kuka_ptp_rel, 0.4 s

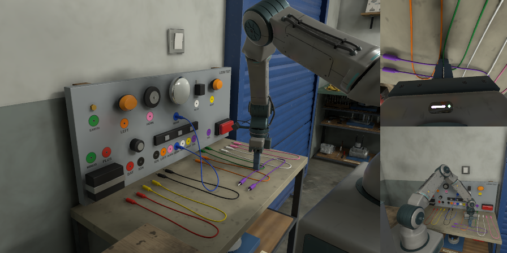R joints 1 59 -33 102 52 37 90, 519 -216 15, -1 1 -100, 41 -91 -1, 2. Torso joints 565. Base. Camera 8 620 453, 69 -67 -29, -69 -72 0

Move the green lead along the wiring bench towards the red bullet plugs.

PTP_REL {A1 -1.79, A2 -3.60, A3 -2.71, A4 0.96, A5 -2.77, A6 3.00, A7 1.57}
GRIP(0.0)
